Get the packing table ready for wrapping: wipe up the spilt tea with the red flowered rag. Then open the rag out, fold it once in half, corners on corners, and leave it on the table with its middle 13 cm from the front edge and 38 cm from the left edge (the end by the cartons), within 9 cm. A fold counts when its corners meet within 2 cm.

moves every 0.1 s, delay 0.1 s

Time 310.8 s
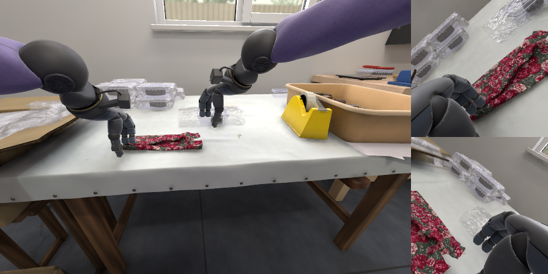C528 R504538352482598507460486591045t516510606i526571607m507571607e580473289 L447550331503600495514495401049t517492606i526428606m507428606e392497259 E494527

R500499499500500501500 L501503495
L500503495
L501502496
L501501497
hold
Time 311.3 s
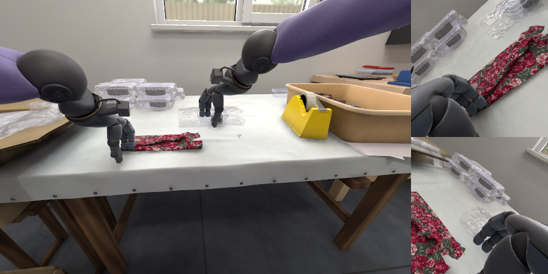C528 R504538352482598507460486591045t516510606i526571607m507571607e581473289 L447552329503600495514495401049t517492606i526428606m507428606e391498259 E494527

R501499498 L500499498
hold
hold
hold
hold
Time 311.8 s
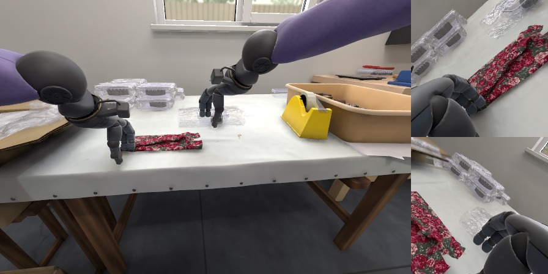C528 R504538352482598507460486591045t516510606i526571607m507571607e581473289 L447552329503600495514495401049t517492606i526428606m507428606e391499258 E494527

hold
L500498500
hold
hold
hold
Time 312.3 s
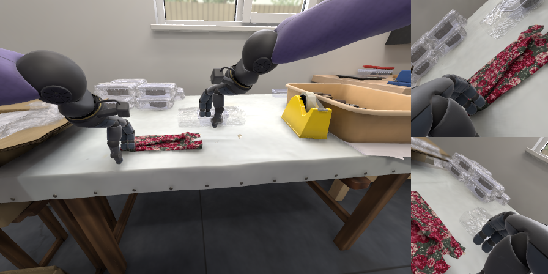C528 R504538352482598507460486591045t516510606i526571607m507571607e581473289 L447552329503600495514495401049t517492606i526428606m507428606e391498259 E494527

L500499498
L500499497
L499499496
L499499495
L499500494
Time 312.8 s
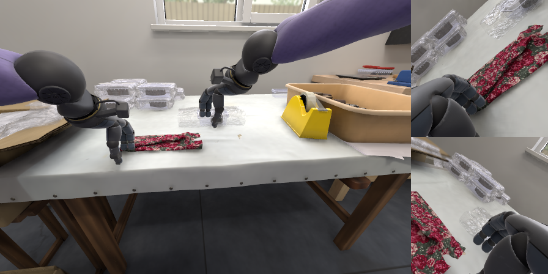C528 R504538352482598507460486591045t516510606i526571607m507571607e581473289 L447552328503600495514495401049t517492606i526428606m507428606e391499258 E494527

L499499493
L499499495
L499499497
hold
L501498498
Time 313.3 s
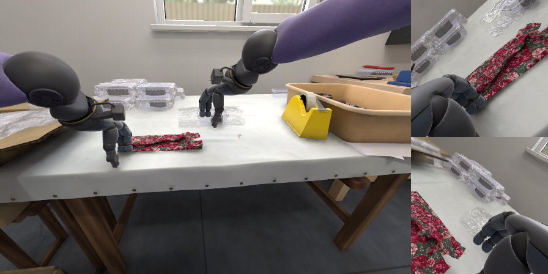C528 R504538352482598507460486591045t516510606i526571607m507571607e581473289 L446552326503600495514495401049t517492606i526428606m507428606e389499257 E494527

hold
hold
Rt500506500i500494500m500494500 L500496500
Rt500512500i500488500m500488500 L500492500
Rt500512500i500487500m500487500 L500486500
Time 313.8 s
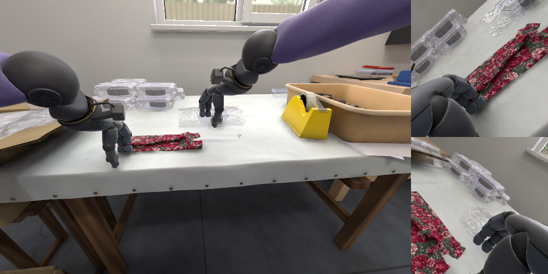C528 R504538352482598507460486591039t516513606i526568607m507568607e581473289 L446552326503600495514495401049t517492606i526427606m507427606e389498257 E494527

R500498499t501504499i500496499m500498499 L500483500
R498499501501502500500t501514496i500490496m500494498 L500483505501500500500
R496501503503504499500t500502499i500496499m500497499 L499485511503500500500
R494504505505506499500t501511498i500489497m500493499 L498490519505500500500e505495506
R492505508506508499500t500497502i500501501m500501501 L498494526507501499500e507497507
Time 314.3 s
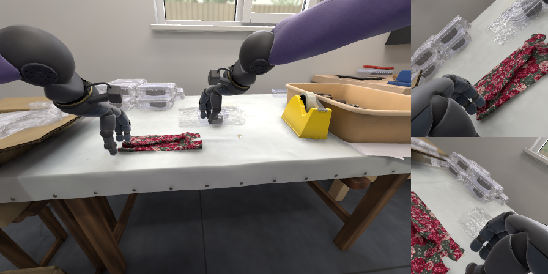C528 R503539354483598510464484592013t517526604i526555605m507555605e578475289 L446544330503600498514498401049t517492606i526427606m507427606e390495259 E494527

R490506511507509499500t500504499i500496499m500499500 L497497530509501499500
R489506511508510499500t499495501i500504501m500504501 L497499531509500499500
R489506511509510499500i500503501m500503501 L498499531509500499500
R489506511508510499500 L497499531510500499500
R489506510508510499500 L497500530509500499500
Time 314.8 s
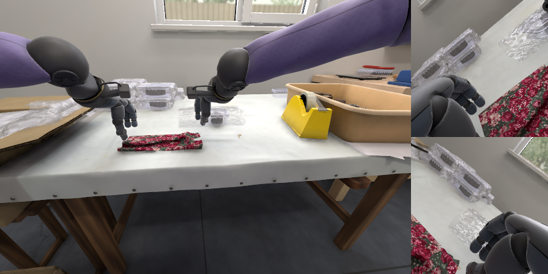C528 R497542360488596527480471594015t517525605i526556606m507556606e568483290 L445543348505599514513513402049t517492606i526427606m507427606e395497262 E494527

R490507509507509499500t500499501 L498501527508500499500
R492508507505506500500 L499503521506500499500
R494509505503504500500 L499506514504500500500e512502506
R497510503 L500509509
R498510501 L500510505501500500500
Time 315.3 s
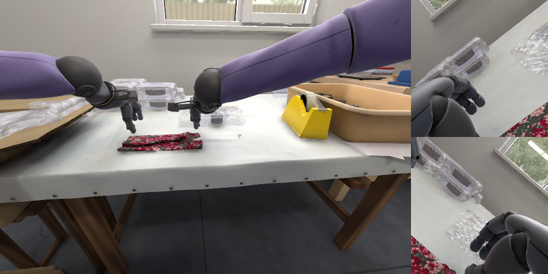C528 R493547365493593536491463592018t516524606i526557606m507557606e558489289 L443546360506597524513523404049t517492606i526427606m507427606e402499265 E494527

R500509500e491505498 L500510502
R499507499 L500506501
R500503500 L500504500
R501503499 L501503499
R501501499 L501501499
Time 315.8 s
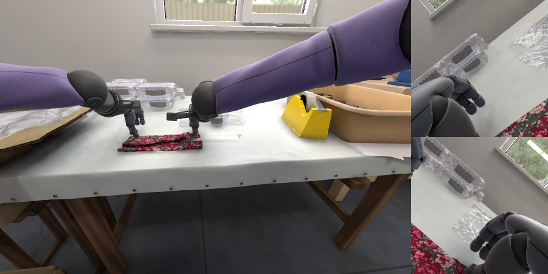C528 R492552366493593537491463592018t516524606i526557606m507557606e556492288 L443551362506597525513524404049t517492606i526427606m507427606e404501265 E494527

L500500498
R501500499
Rt500499500
L501499499
hold
